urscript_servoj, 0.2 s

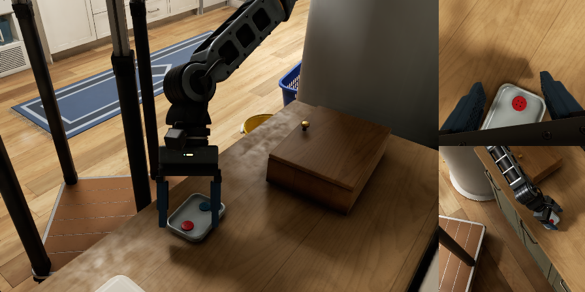R joints 63 92 111 73 113 46 -57, 232 -775 44, -5 -58 -81, -100 8 1, 75. Torso joints 322. Camera 233 -1221 511, 9 81 -58, 99 -10 1
servoj([1.1048, 1.6038, 1.9400, 1.2781, 1.9709, 0.8018, -1.0021])
rq_move(52)
set_torso([0.322])

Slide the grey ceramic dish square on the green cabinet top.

servoj([1.0626, 1.6637, 1.9083, 1.3662, 1.9428, 0.8432, -1.0079])
rq_move(7)
